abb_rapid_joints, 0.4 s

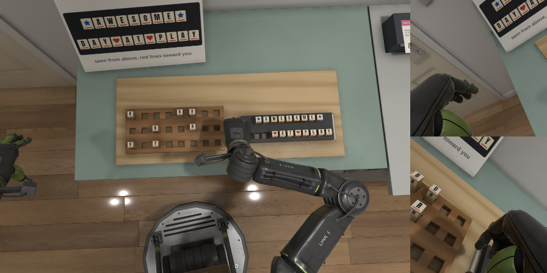R joints 78 56 -68 125 55 -93 71, 464 -223 92, 0 0 -100, 99 -17 0, 20, tips 15 22 124, 15 71 126, 7 43 74, -10 41 66, -21 40 59. L joints 95 63 -59 106 77 -96 38, 481 313 244, 0 0 -100, -100 0 0, 96, tips 15 12 123, 21 -106 124, 4 -106 125, -13 -107 122, -28 -104 102. Torso joints 291. Base. Camera 329 -125 1060, 15 -3 -99, -20 -98 -1
T_ROB_R: MoveAbsJ [78.3,56.5,-68.0,124.6,55.5,-93.2,71.1], vmax, fine, tool0;
T_ROB_R: g_MoveTo 19.6;
T_ROB_R: Set_thumb [14.8,22.5,124.3];
T_ROB_R: Set_index [14.9,71.1,125.7];
T_ROB_R: Set_middle [6.6,43.1,74.0];
T_ROB_R: Set_ring [-9.9,40.6,65.7];
T_ROB_R: Set_little [-21.2,39.9,59.0];
T_ROB_L: MoveAbsJ [95.2,62.7,-58.8,105.7,77.1,-96.0,38.4], vmax, fine, tool0;
T_ROB_L: g_MoveTo 96.0;
T_ROB_L: Set_thumb [15.1,12.0,123.1];
T_ROB_L: Set_index [21.1,-105.6,124.2];
T_ROB_L: Set_middle [4.0,-106.2,125.3];
T_ROB_L: Set_ring [-12.5,-106.9,121.5];
T_ROB_L: Set_little [-28.1,-104.4,102.2];
Set_torso [291.5];
Set_base [0.0,0.0,0.0];

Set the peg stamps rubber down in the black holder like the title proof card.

T_ROB_R: MoveAbsJ [81.1,38.5,-71.9,119.2,52.1,-101.0,80.5], vmax, fine, tool0;
T_ROB_R: g_MoveTo 19.5;
T_ROB_R: Set_index [14.5,71.5,125.3];
T_ROB_R: Set_middle [6.6,43.4,73.6];
T_ROB_R: Set_ring [-10.0,40.0,66.0];
T_ROB_R: Set_little [-21.5,38.9,59.7];
T_ROB_L: MoveAbsJ [95.2,62.8,-58.7,105.8,77.2,-96.0,38.4], vmax, fine, tool0;
